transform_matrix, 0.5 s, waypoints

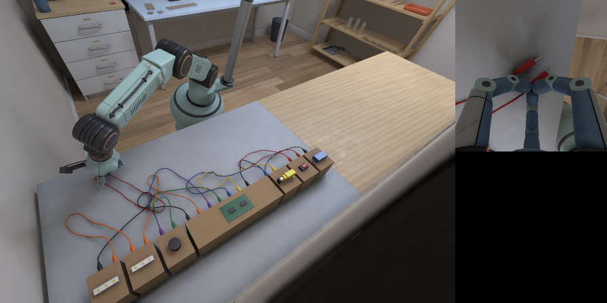R 319 -560 23, -29 -21 -93, -88 45 17, 3, tips 0 -8 133, 9 5 130, -7 6 134. Base. Camera 845 -448 636, -50 38 -78, 54 84 6
matrix: -0.380 -0.877 -0.294 0.319 -0.868 0.448 -0.213 -0.560 0.319 0.175 -0.932 0.023; gripper: 0.003; thumb: 0.000 -0.008 0.133; index: 0.009 0.005 0.130; middle: -0.007 0.006 0.134
base: 0.000 0.000 0.000

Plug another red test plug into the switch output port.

matrix: -0.380 -0.876 -0.296 0.319 -0.868 0.448 -0.212 -0.560 0.319 0.176 -0.931 0.046; gripper: 0.000; thumb: 0.000 -0.005 0.131; index: 0.011 0.006 0.131; middle: -0.003 0.002 0.130
